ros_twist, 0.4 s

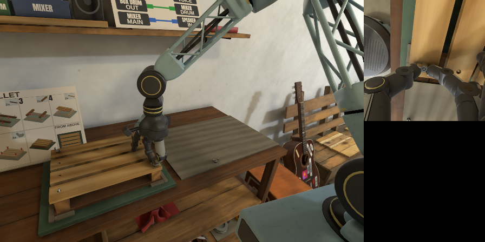R 498 359 111, 1 1 -100, 96 28 1, 9, tips 0 -18 175, 30 95 176, 0 15 178, -30 96 176. Base. Camera -59 470 546, 84 -32 -45, -33 -94 6

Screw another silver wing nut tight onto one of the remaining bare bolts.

twist: {linear: {x: -0.002, y: 0.002, z: 0.019}, angular: {x: 0.00, y: 0.00, z: 0.37}}
gripper: {position: 0.012}
thumb: {thumb_x: 0.000, thumb_y: -0.030, thumb_z: 0.010}
index: {index_x: 0.000, index_y: 0.003, index_z: 0.000}
middle: {middle_x: 0.000, middle_y: 0.045, middle_z: 0.018}
ring: {ring_x: 0.000, ring_y: 0.005, ring_z: -0.004}
cmd_vel: {linear: {x: 0.000, y: 0.000}, angular: {z: 0.000}}
